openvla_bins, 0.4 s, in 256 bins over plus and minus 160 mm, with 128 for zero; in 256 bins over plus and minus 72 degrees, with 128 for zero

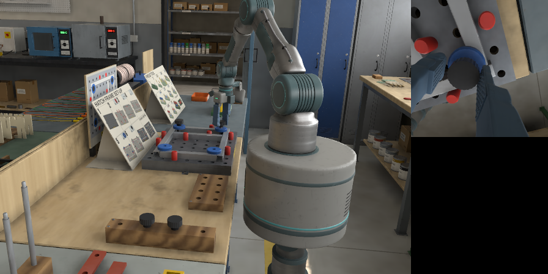R 89 -69 1840, -2 95 32, 70 -21 69, 47. Base. Camera 598, 2 -95 -31

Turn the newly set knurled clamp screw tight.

127 127 131 127 112 123 132 128 128 128
